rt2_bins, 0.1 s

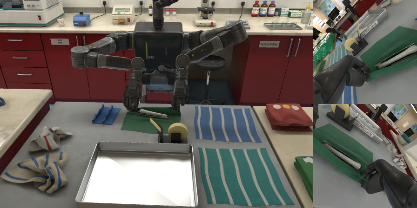R 482 -98 813, 2 0 -100, 98 -21 2, 6, tips 15 39 122, 20 60 124, 4 62 124, -13 60 122, -28 62 110. L 529 109 850, 0 1 -100, -100 9 0, 0, tips 19 -46 123, 29 -52 125, 5 -48 122, -10 -43 56, -22 -42 51. Base. Camera 1634 67 1520, -86 -4 -51, -5 100 0

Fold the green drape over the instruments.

0 129 128 129 128 128 128 255 129 133 125 128 125 127 128 127 128 128 128 128 128 128 128 128 128 128 128 128 128 255 128 128 128 128 128 128 128 128 128 128 128 128 128 128 128 128 128 128
